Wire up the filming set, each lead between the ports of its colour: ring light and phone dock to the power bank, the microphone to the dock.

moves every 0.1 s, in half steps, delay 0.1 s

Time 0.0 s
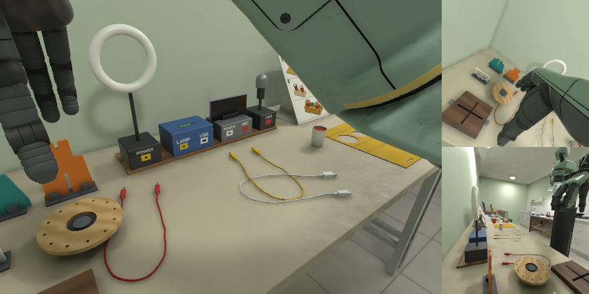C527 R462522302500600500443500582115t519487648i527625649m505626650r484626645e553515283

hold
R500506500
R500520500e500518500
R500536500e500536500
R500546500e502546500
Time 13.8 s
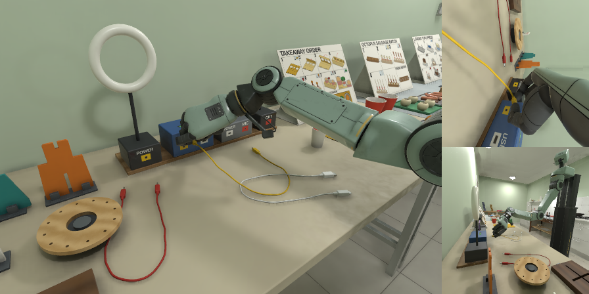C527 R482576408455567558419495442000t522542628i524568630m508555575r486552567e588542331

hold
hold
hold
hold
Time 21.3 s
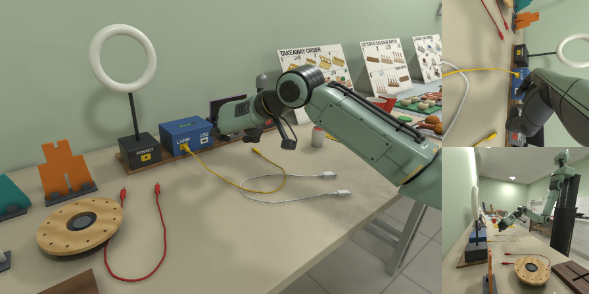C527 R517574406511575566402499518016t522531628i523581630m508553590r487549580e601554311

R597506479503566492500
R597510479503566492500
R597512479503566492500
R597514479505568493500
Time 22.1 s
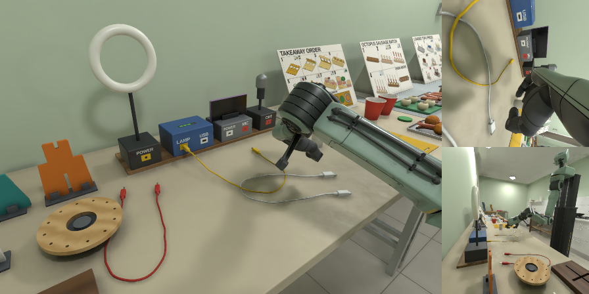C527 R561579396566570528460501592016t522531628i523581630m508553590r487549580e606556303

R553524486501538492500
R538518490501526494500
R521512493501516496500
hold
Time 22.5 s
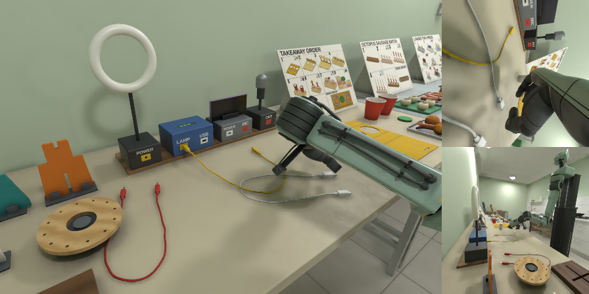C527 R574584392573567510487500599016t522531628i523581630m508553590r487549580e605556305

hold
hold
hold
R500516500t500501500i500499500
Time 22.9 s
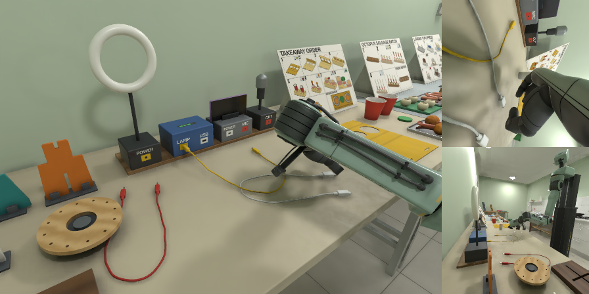C527 R575584392575566507491500600016t522531628i523581630m508553590r487549580e605556305

R500530500500500502500t500502500i500498500m500500499r500500499
R500534498t500501500i500499500m499500500r499500500
R500528498t500501500i500499500
R500522500t501504499i501496499m500500498r500500498
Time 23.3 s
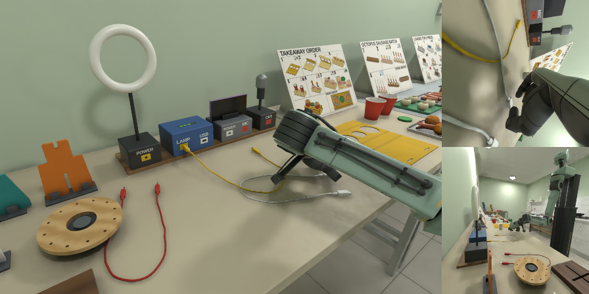C527 R575590392574567506491500600015t522533628i523580630m508553589r486549579e605556305

R500514500t500499500i500499500m501500500r501500500
Rt500502499i500497499m500500499r501500499
R500502500t500499501i500501501m500500502r500500501
Ri500499501m500500501
Rt500503501i500496501
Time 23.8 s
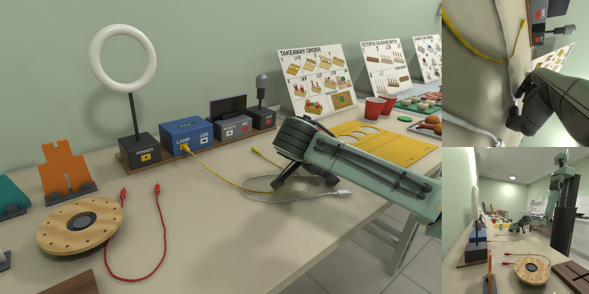C527 R575593392574567507491500600011t522534628i523577630m508553588r487549579e606556304

Rt500504500
Rt500504500i500495500
Rt500503500i501495500
Rt500502500i501495500
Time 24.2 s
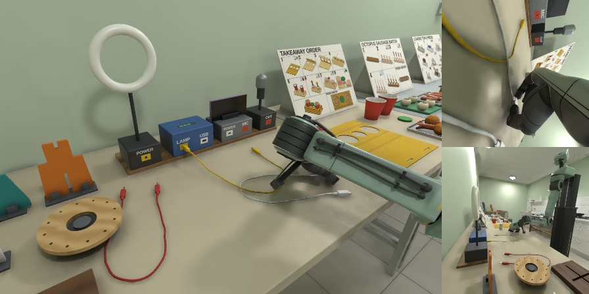C527 R575593392574567507491500600006t522538629i524573631m508552589r487549579e606556304

Rt500498500i500499500
Rt500501498i500496498m500500499r500500499
Rt501506496i501493496m500500496r500500496
Rt501510495i502490495
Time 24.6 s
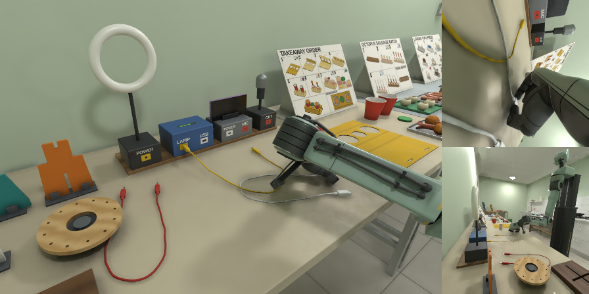C527 R575593392574567507491500600005t522538628i524571630m508552589r487549579e606556304

Rm500500496r500500496
Rt501510497i502490496m500500496r500500497
Rm500500496r500500497
Rm500500496r500501497
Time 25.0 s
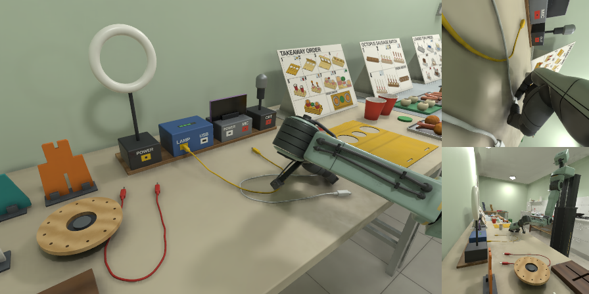C527 R575593392574567507491500600003t522539628i524571630m508553583r487549574e606556304

Rm500500496r500501497
R500498500498498500500
R496476501498494500500i502489495m500500497r500501497
R485452506500488500500t501508497i501491496m500501497
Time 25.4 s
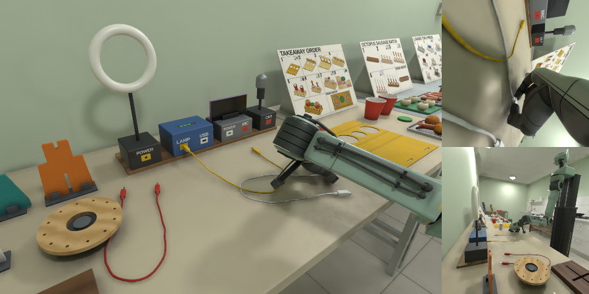C527 R575592392574567507490500599003t522540628i525571631m508553578r487550570e606556304

R461440514500468502500t501504498i500494497r500501498
R440442523498450502500t501503499i500495498r500502499
R429458525498440502500t501504498i501495497
R425474526498438502500t501506498i501494497
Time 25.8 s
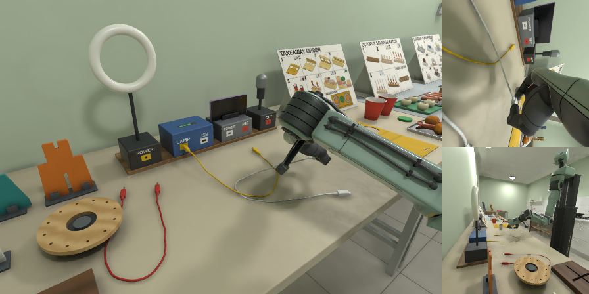C527 R565580396568568526463501593004t522539628i524570631m508554576r487552568e606557303

R427484527498436502500t501507497i502493496
R425486526499436504500t501508497i502492496
R425490524499436504500t501509496i502491495
R423494526499436504500t501510496i501490494
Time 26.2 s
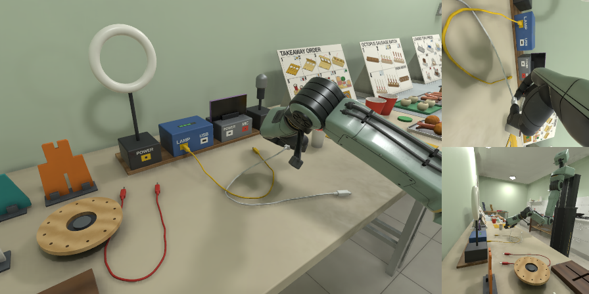C527 R550576402552569551429502570004t523539628i525570631m508554576r487552568e608557303

R423496526499436506500
R423498524499438506500t502511496i502489494
R427498523499440504500t501511496
R429500523499442504500
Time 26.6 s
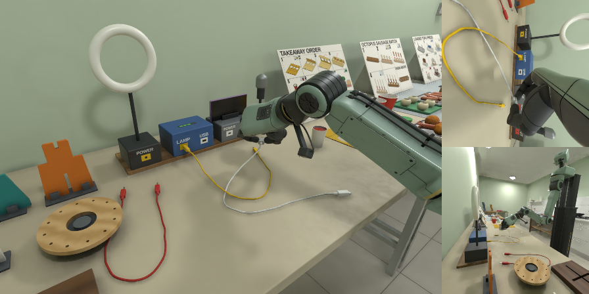C527 R529575408518570569403501525004t523539628i524570631m508554576r487552568e608556306

R429500523499444506500
R429502523501444506500
R431502523501442506500
R431502523501442506500
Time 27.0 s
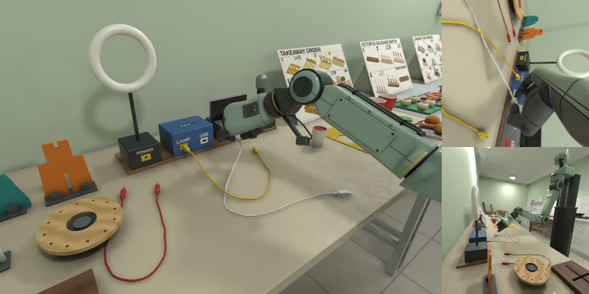C527 R512575413487570571402499483003t522540628i525570631m508554576r487552568e603553316

R438500520501448506500
R449500516499456506500
R462500512499466506500
R472500508499476504500
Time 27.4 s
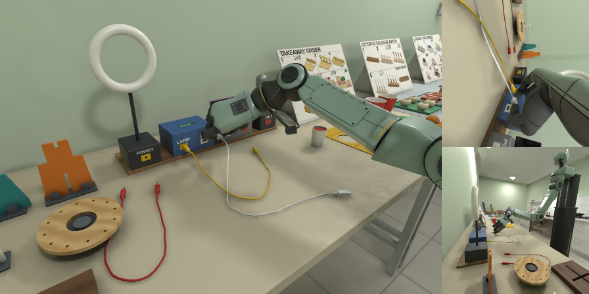C527 R500575417463568563412496452003t522540628i525570631m508554576r487552568e596546330

R485500504500486502500
Rt502509497i501490495
Rt501505499i500493497
Rt501504499i500494497
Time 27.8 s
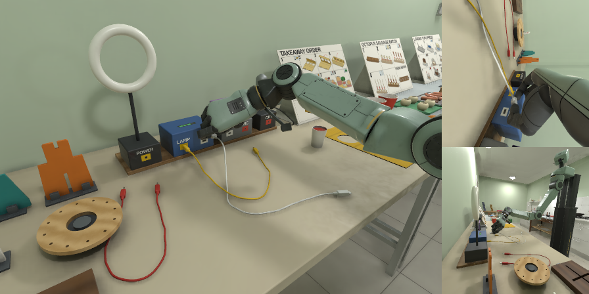C527 R495575417454567558419495442004t523539628i524570631m508554576r487552568e594542335

hold
Rt501505498
hold
hold
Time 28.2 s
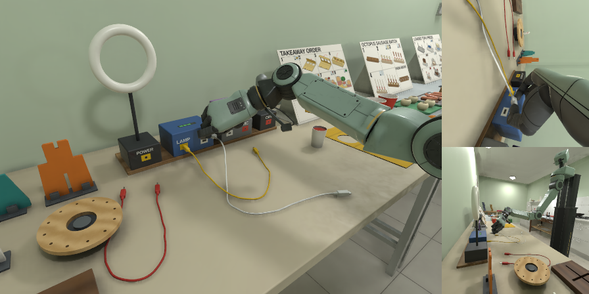C527 R495575417454567558419495442004t523539629i524570631m508554576r487552568e594542335

R497514504
R497526508500500498500
R495530507501500496500
R495528507
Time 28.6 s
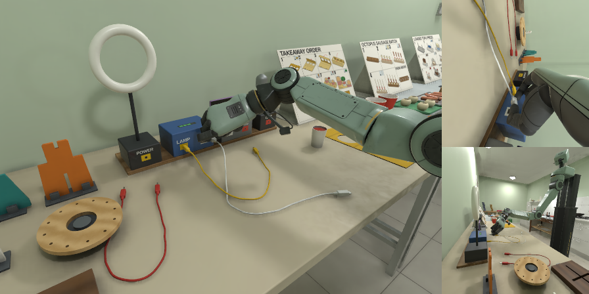C527 R495579418455568558419496442004t523539629i524570631m508554576r487552568e593542335

R494522509500500498500
R494516511500500498500
R492512513i501494497
R490506515500502498500
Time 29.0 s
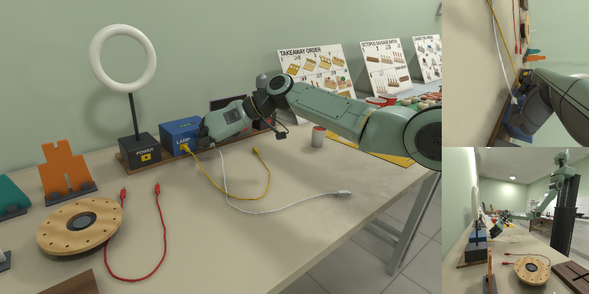C527 R494584420456568558419497442004t523539629i524570631m508554576r487552568e591540338

R490500515
R492500511
R494498509
R494498509
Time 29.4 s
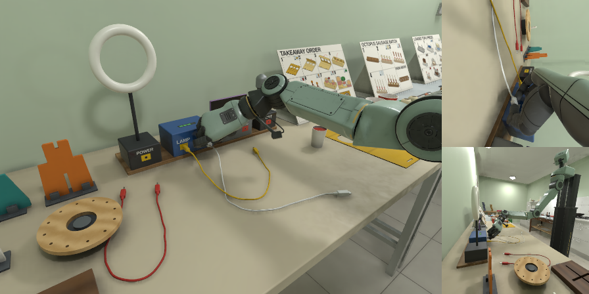C527 R492584423457569558418498442004t523539629i524570631m508554576r487552568e589537340

Rt500506498
Rt500507498i502493497
Rt500508497i502492496
Rt500510496i502490495
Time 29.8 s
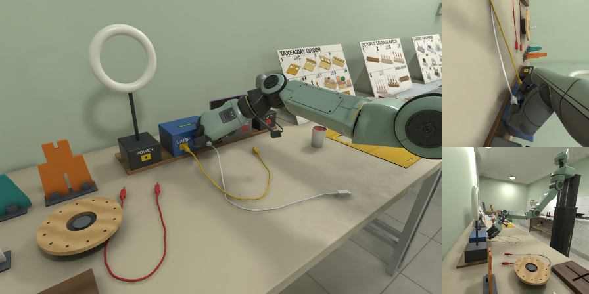C527 R491584424457569558418498442004t524539628i524570630m508554576r487552568e589536341

Rt500511496
R497502504t500513495i501487493r500499500
R494502509t501516493i502484491
R492500513t501517493
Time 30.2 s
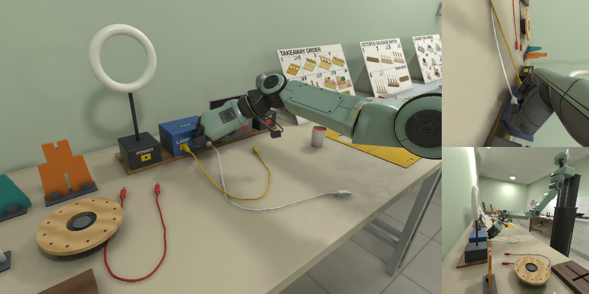C527 R491584424457569558418498442004t523539628i524570630m508554576r487552568e588536341

R489500517
R489504517
R487504516
R487502516
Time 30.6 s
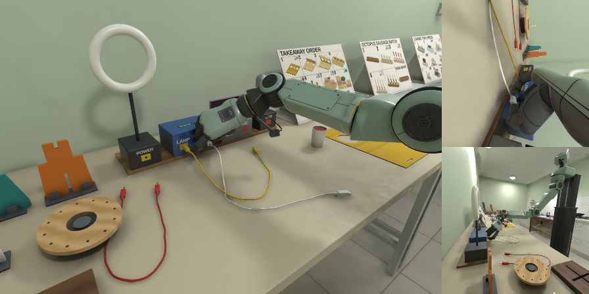C527 R491584425457569558418497442003t524539628i532569630m508554576r487551568e587534343

R492502509
R498502502
R500502498
R503502496
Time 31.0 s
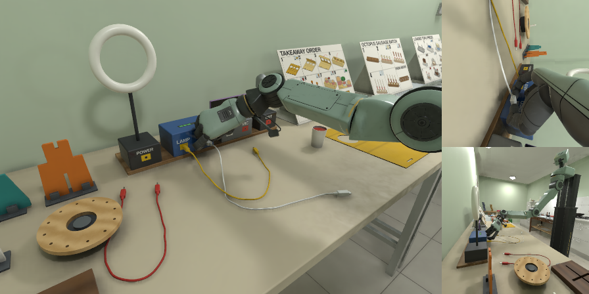C527 R490584425457568559418497443003t523539629i532569631m508554576r487551567e587534343

R503502496
hold
hold
R498502502
R493502505
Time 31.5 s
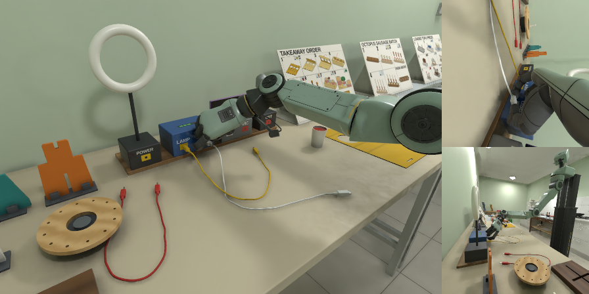C527 R490584425457569558418497443003t523539629i532569631m508554576r487551567e588535342

R490502511
R488502514
R487502516
R487502516
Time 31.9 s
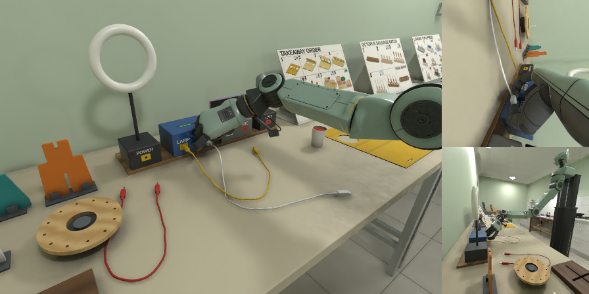C527 R490584426456569558418497442003t523539628i532569631m508554576r487551567e587533344

R492502511500500498500
R495502503
R500502498
R501502494
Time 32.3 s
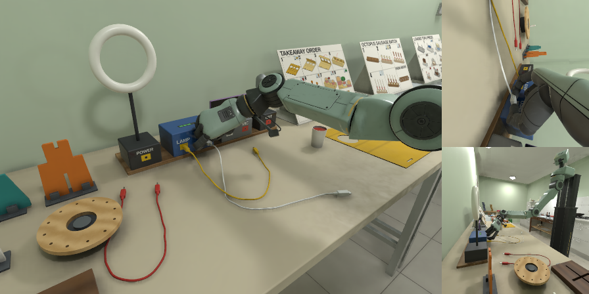C527 R490584426456568558419497442003t523539629i532569631m508554576r487551567e587534343

R501502494
R501502496
Rt502517491
hold
Rt502513494i496486492
Rt501504498i498496498
Rt500499500i501500500
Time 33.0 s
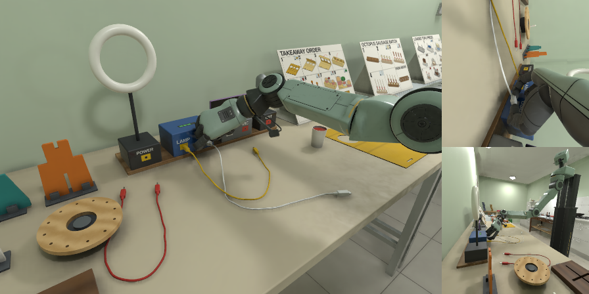C527 R490584425456569558418497442003t522539629i531569631m508554576r487551567e588535343

Ri501501500
Ri501501500
Rt500500499i500501500
Rt500498500i499505500m500499504r500498503
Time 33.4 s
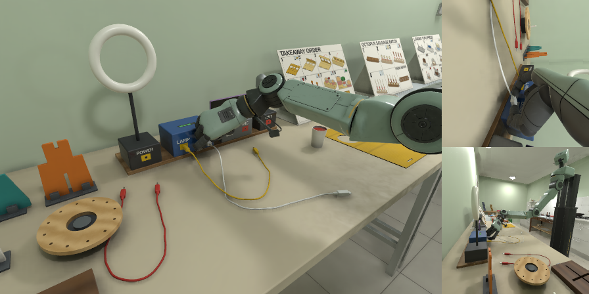C527 R490584425457569558419498442006t522537629i532570631m508554576r487551567e588535343

Rt500496500i496508500m500499507r500498506
Rt500496500i494506499m500500507r500496508
Rt500499500m500500507r500499510
R502500500t500502500i496500500m500500507r500500510
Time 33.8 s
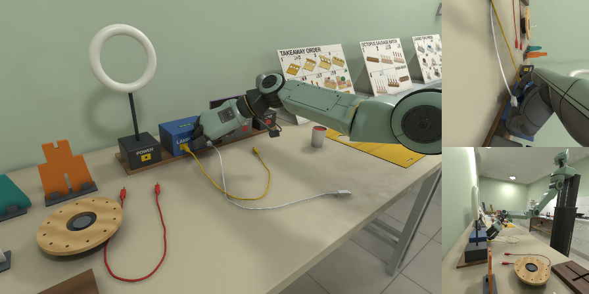C527 R490584425457569558419498442013t522533629i527578631m508553583r487547575e588535342

R510502489502500500500r500501507
R516504478504500499500i498499500r500501505
R518504475504500499500r500500499
R515500480504502501500r500500497
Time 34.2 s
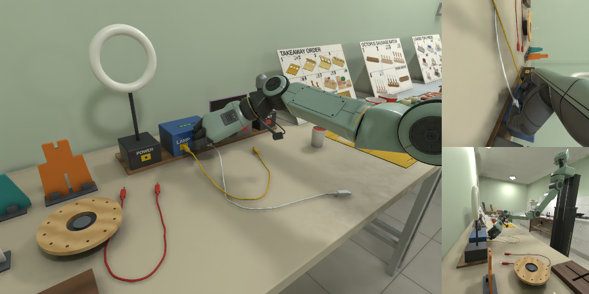C527 R493585422457568560419499442011t522535629i524577631m508553589r487548584e590538339

R510502489r500500496
hold
hold
Rt500501500i500498500
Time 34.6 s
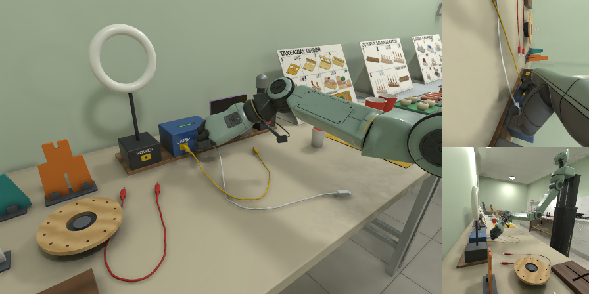C527 R495585420457567561418499443010t522536629i523577631m508553589r487548580e592541336

Rt500504500i501495500
Ri501495500
Rt500504500i501495500
hold
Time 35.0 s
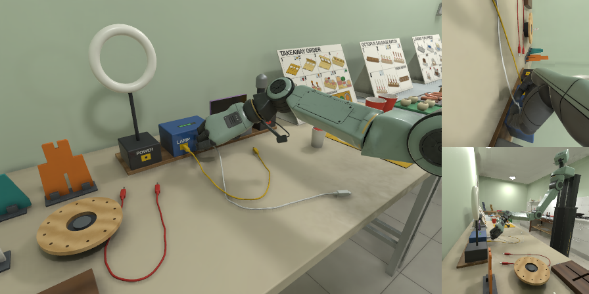C527 R495585420457567561418500443005t522539629i524572631m508553589r487548580e592541336

Ri500498500
Rt500503500
Rt500500499
Ri500498499r500500499
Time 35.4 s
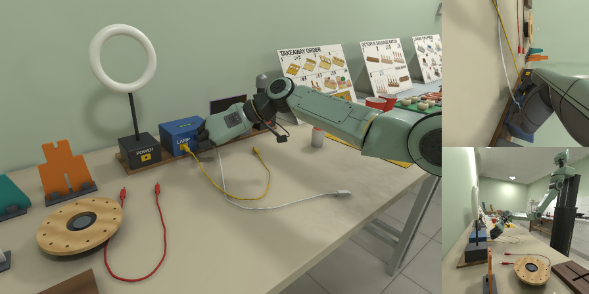C527 R495585420457567561418500443001t522541629i524570631m508553589r487548580e592541336

R495500503t501503498i501495498m500500497r500500496
R495500507t501505498i501495498m500500496
R494500509t500503499m500500496r500500496
R492500511m500500496r500500497
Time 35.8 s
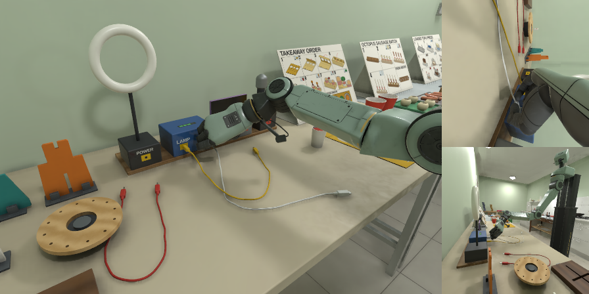C527 R494585420457567561418499443000t523541628i525568630m508553586r487548577e592541336

R492500515m500500496r500500497
R491500517i500498500m500500496r500500497
R491498517m500500496r500501497
R491498519
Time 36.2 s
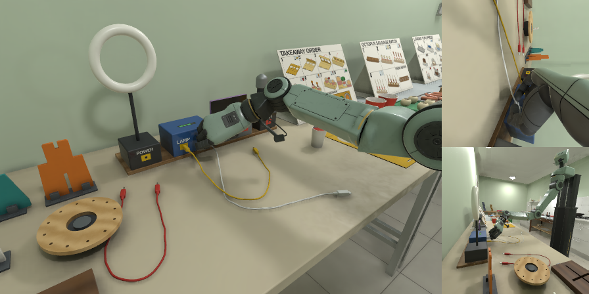C527 R493585421457567560418500442001t522540629i525567628m508553581r487549572e591539338

Rt500506498m500501498r500501498
Ri500497501m500501498r500501498
Rm500501498r500501498
Rr500501498
Rt500505498i500498501
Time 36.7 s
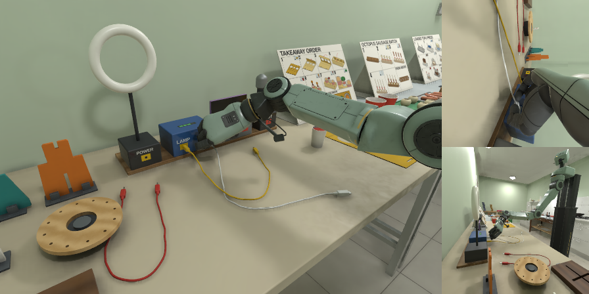C527 R493585421457567560418500442002t522539629i526566627m508554577r487550569e590539338

R497500508t500502499i500499500r500500501
R502500498t500499500i500501500m500500501
R503502496
Rt500498500i500501500
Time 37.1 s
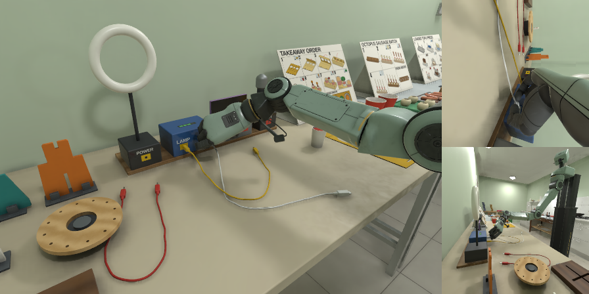C527 R493585421457567561418500443002t522539629i526566628m508554577r487551569e591540337

Rt500498500i500502500
Rt500497500i499505501m500499503r500499503
Rt500495500i498510502m500499506r500498506
Ri498510502m500499508r500499507
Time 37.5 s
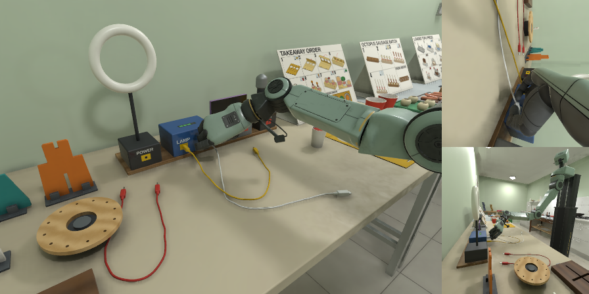C527 R493585421457567561418500443007t522536629i525570628m508553579r487550571e591540337

Rt500498500m500500507r500499506
R507488495t500501500i500502501m500500505
R516468488i500500501m500500503r500500502
R541458494500506500500
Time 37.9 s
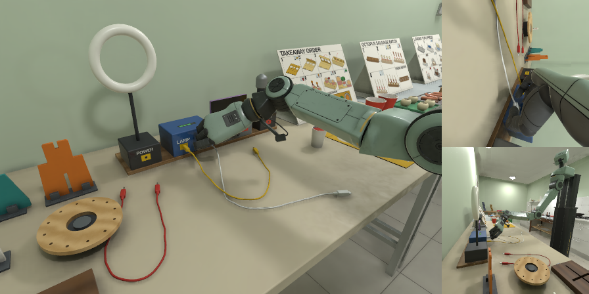C527 R494583420457567561418500443013t522534629i524579630m508553588r487548578e592541336

R575458512498518502500r500500501
R597480526498528502500m500500501
R601512528498534500500
R592532523500534498500
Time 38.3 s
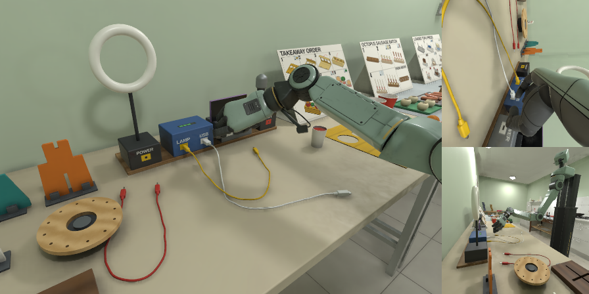C527 R511577423466567566410498456012t522534629i523578631m508553589r487549579e600546331

R577536514502530498500
R557530509502524498500
R539522506502516498500
R524514504500510498500
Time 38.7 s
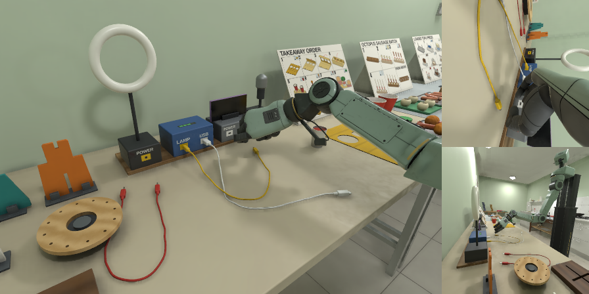C527 R526583427479567571404499473012t522534629i523578631m508553590r487549579e607552323

hold
hold
hold
hold
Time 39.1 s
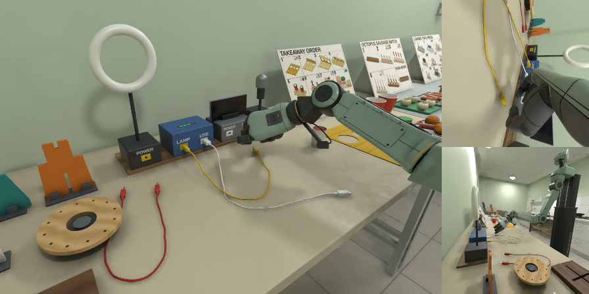C527 R529585427483567572403500477012t522534629i523578631m508553590r487549579e608553321

hold
R500516500502502500500t500501499i500499499
R500530500502504500500t500503499i500497499m500500498r500500498
R500532498t500499500i500499500m499500500r500500501
R500526498t500502500i500498500m500500499r500500499
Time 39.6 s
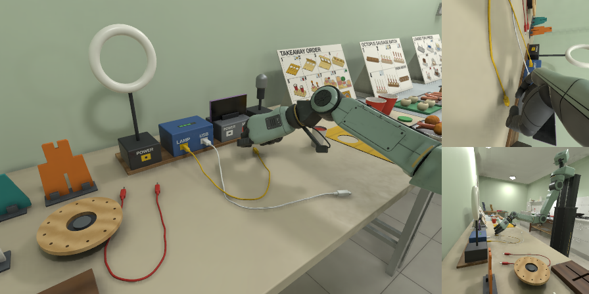C527 R529588427484567573402500479011t522535628i523577630m508553589r487549579e609553320

R500520500t501505499i501496499m500500496r500500497
R500512500t500500501i500500501m500500501r500500501
R500504500t500499501i500501501r500500502
Rm500500503
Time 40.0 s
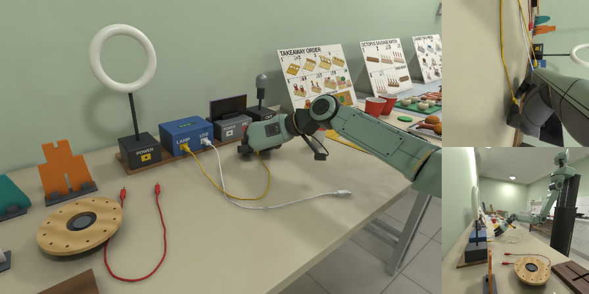C527 R529593427484567573402500479006t523538628i524574630m508553586r487549577e609553320

R500504500i500499500
Rt500504500i500495500
Rt500505500
Ri501495500
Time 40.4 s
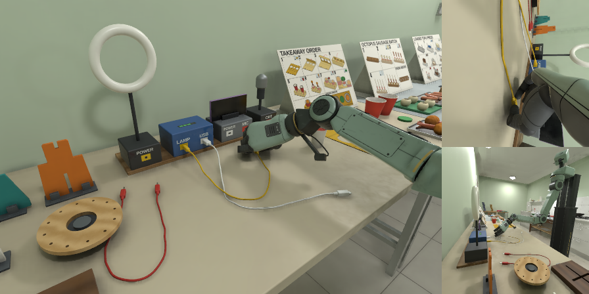C527 R529593427484567573402500479007t522537629i524574630m508552589r487549580e609553320

Rt500503500i501495500
Ri501495500
Rt500499499i500499499
Rt501504497i501496497m500500498r500500498
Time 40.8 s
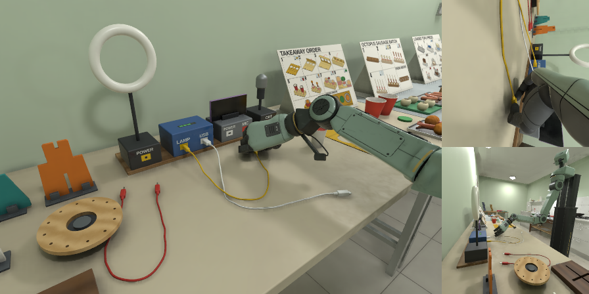C527 R529593427484567573402499479001t522541629i524570631m508552589r487549580e609553320

Rt501508495i501492495m500500496r500500496
Rt501509496i501491496
Rt501509496i502491496m500500496r500500496
Rt501510496m500500496r500500497
